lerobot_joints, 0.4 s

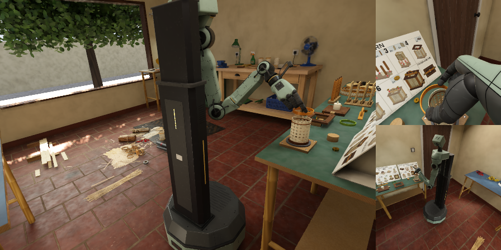R joints 66 5 134 -37 -96 86, 169 -499 192, 28 -60 -75, -91 -41 -1, 40, tips 19 15 149, 19 95 150, 8 53 80, -13 50 71. Torso joints 610. Base. Camera -828 -713 499, 67 64 -37, 67 -74 -8
{"j1.pos": 66.2, "j2.pos": 4.6, "j3.pos": 134.0, "j4.pos": -36.5, "j5.pos": -95.9, "j6.pos": 85.6, "grip.pos": 35, "thumb_x.pos": 19.4, "thumb_y.pos": 15.2, "thumb_z.pos": 148.8, "index_x.pos": 19.3, "index_y.pos": 95.1, "index_z.pos": 149.6, "middle_x.pos": 8.0, "middle_y.pos": 53.0, "middle_z.pos": 80.5, "ring_x.pos": -13.4, "ring_y.pos": 49.7, "ring_z.pos": 71.3, "t1.pos": 609.8, "forward.pos": 0.0, "left.pos": 0.0, "turn_left.pos": 0.0}

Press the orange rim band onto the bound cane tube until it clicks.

{"j1.pos": 68.0, "j2.pos": 2.8, "j3.pos": 133.1, "j4.pos": -36.2, "j5.pos": -93.1, "j6.pos": 86.6, "grip.pos": 21, "thumb_x.pos": 19.7, "thumb_y.pos": 20.6, "thumb_z.pos": 147.9, "index_x.pos": 19.8, "index_y.pos": 91.1, "index_z.pos": 150.1, "middle_x.pos": 8.0, "middle_y.pos": 52.5, "middle_z.pos": 80.8, "ring_x.pos": -13.4, "ring_y.pos": 49.7, "ring_z.pos": 71.2, "t1.pos": 609.8, "forward.pos": 0.0, "left.pos": 0.0, "turn_left.pos": 0.0}
